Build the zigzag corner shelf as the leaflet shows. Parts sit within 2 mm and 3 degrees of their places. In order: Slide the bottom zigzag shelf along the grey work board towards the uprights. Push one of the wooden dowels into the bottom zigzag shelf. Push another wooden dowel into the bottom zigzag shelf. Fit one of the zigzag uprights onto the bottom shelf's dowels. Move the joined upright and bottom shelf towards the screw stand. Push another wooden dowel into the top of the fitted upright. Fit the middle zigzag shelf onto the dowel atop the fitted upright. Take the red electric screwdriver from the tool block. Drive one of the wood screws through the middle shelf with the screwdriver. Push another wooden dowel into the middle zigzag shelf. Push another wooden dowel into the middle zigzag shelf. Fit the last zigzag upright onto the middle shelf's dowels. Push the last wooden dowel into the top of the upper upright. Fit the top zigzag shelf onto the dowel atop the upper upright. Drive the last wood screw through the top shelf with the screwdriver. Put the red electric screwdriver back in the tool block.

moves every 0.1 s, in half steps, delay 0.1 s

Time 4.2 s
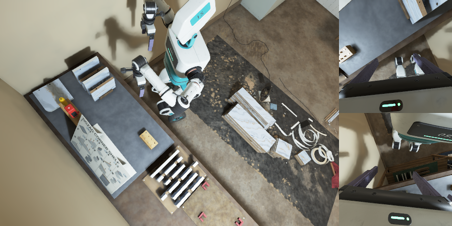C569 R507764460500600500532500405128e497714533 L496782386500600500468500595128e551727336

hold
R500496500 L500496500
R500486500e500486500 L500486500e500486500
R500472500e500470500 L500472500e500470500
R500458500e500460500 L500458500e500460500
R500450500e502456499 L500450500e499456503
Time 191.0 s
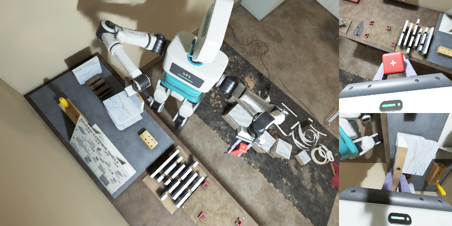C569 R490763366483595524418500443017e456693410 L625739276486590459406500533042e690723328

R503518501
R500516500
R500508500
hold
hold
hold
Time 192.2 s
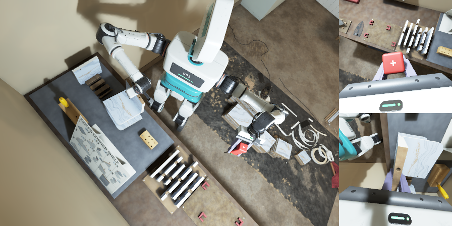C569 R490769366482595525418500443017e456696408 L625739276486590459406500533042e690723328

R499536503
hold
hold
R499512503
R499496503e501494511
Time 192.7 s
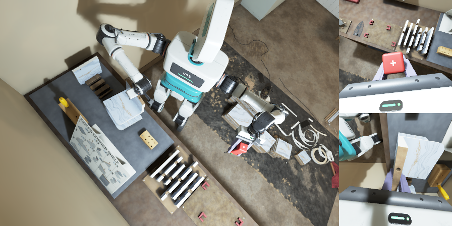C569 R490770366482595526418500443017e456696407 L625739277485590459406500533042e690723329

R499494503e502492508
R501496502500498500523e501494502
hold
R500494500
hold
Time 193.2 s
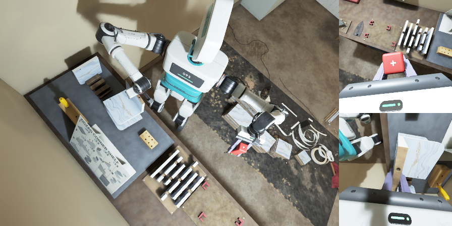C569 R490770367483595524418500443020e456696409 L625739276486590459406500533042e690723328

hold
hold
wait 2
R505476493
R511448486
R513430482
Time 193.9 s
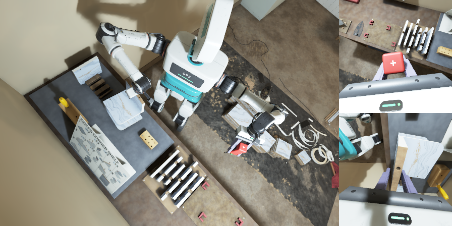C569 R490767366483595525418500442040e457694408 L625739276486590459406500533042e690723328

R516426479500500500497e527464491
R526432463497500499500e545450482
R536444442496498497500e552454465
R548470421494496496497e550476444
R556496405493496495493e549496429
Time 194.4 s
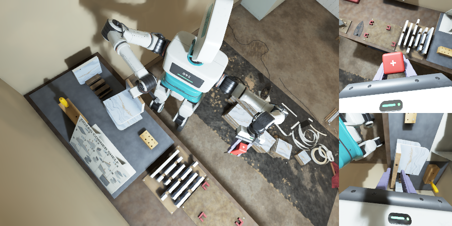C569 R497749357483596523419500442037e466684403 L625739276486590459406500533042e690723328

R558516400492494493500e548508425
R558530400489494492497e545518429
R553550409487494493500e538528437
R549570418487494493500e528536444
R540586429489494492500e520542450
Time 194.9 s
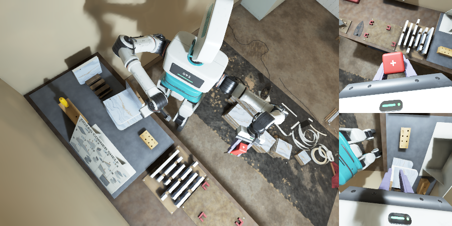C569 R512754331488598515422501438027e479687384 L625739276486590459406500533042e690723328

R535596436489494492496
R532600439489494492500
R533600441489494492500
R533600441489496492500
R532600444489496492496
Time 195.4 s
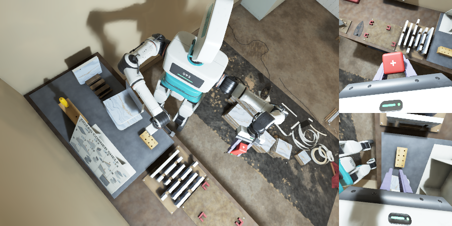C569 R522779313495600507425501434023e485700370 L625739276486590459406500533042e690723328

R527596451490496494500
R520588463491496496500
R512572479
R503552492
R499526498
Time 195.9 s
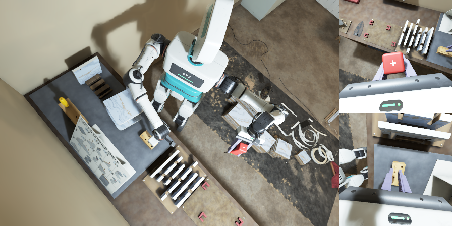C569 R529802301500600501427500431019e490715362 L625739276486590459406500533042e690723328

R500508500
hold
hold
hold
R500516500
R501532502
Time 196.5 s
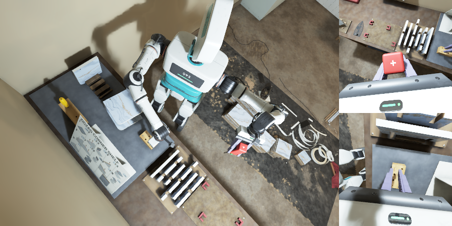C569 R529806301500600500427500431019e490717362 L625739276486590459406500533042e690723328

R503536501
R500530500e506512495
R500526500e504508498
R500522500
R500514500
